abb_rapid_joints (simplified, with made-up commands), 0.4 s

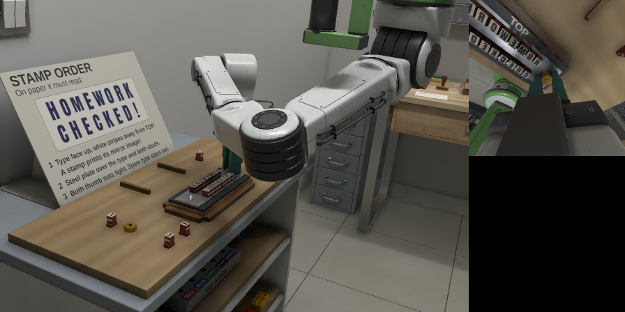R joints -75 71 90 124 -74 -100 -101, 654 71 61, 0 0 -100, 80 -60 0, 22. Torso joints 374. Base. Camera 184 1010 487, 42 -84 -35, -88 -47 7
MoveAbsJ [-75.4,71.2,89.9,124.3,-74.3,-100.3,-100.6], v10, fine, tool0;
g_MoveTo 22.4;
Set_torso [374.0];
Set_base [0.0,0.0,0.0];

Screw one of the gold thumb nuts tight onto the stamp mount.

MoveAbsJ [-74.9,76.7,93.6,124.0,-77.1,-94.4,-47.8], v60, fine, tool0;
g_MoveTo 12.4;
Set_torso [374.9];
Set_base [0.2,0.0,0.0];
